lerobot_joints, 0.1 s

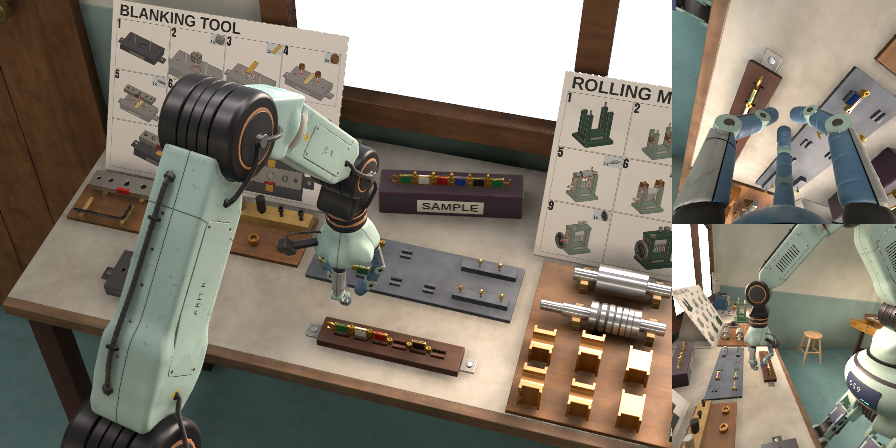R joints 19 30 105 4 39 -14, 430 -157 862, -4 1 -100, 99 -14 -4, 17, tips 0 -16 146, 15 8 146, -14 8 146. Torso joints 255. Camera -641 -396 2171, 67 16 -73, 18 -98 -5
{"j1.pos": 19.0, "j2.pos": 29.8, "j3.pos": 105.5, "j4.pos": 4.3, "j5.pos": 38.7, "j6.pos": -14.3, "grip.pos": 12, "thumb_x.pos": 0.0, "thumb_y.pos": -16.0, "thumb_z.pos": 146.2, "index_x.pos": 14.8, "index_y.pos": 8.2, "index_z.pos": 146.2, "middle_x.pos": -13.8, "middle_y.pos": 8.2, "middle_z.pos": 146.3, "t1.pos": 255.0}

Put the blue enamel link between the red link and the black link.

{"j1.pos": 14.8, "j2.pos": 33.0, "j3.pos": 98.5, "j4.pos": 3.6, "j5.pos": 41.1, "j6.pos": -9.4, "grip.pos": 7, "thumb_x.pos": 0.0, "thumb_y.pos": -13.7, "thumb_z.pos": 145.8, "index_x.pos": 11.5, "index_y.pos": 6.7, "index_z.pos": 145.2, "middle_x.pos": -11.0, "middle_y.pos": 6.3, "middle_z.pos": 145.3, "t1.pos": 255.0}
